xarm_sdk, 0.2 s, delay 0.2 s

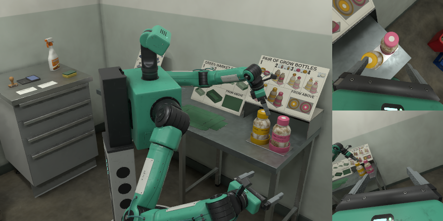R 273 -616 266, 94 32 -7, 31 -94 -12, 110. L 646 -64 240, 38 -18 -91, -43 -90 0, 110. Base. Camera -286 -1327 968, 27 86 -44, 95 -31 -2
right.set_servo_cartesian([272.6, -615.9, 265.7, -120.6, -82.0, -40.8])
right.set_gripper_position(850)
left.set_servo_cartesian([646.2, -63.6, 240.2, 180.0, -24.8, -25.5])
left.set_gripper_position(849)
base.move(0.0, 0.0, 0.0)

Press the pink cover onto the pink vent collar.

right.set_servo_cartesian([272.7, -616.1, 265.6, -120.8, -82.0, -40.7])
left.set_servo_cartesian([612.5, -44.8, 258.7, 179.9, -24.4, -25.5])
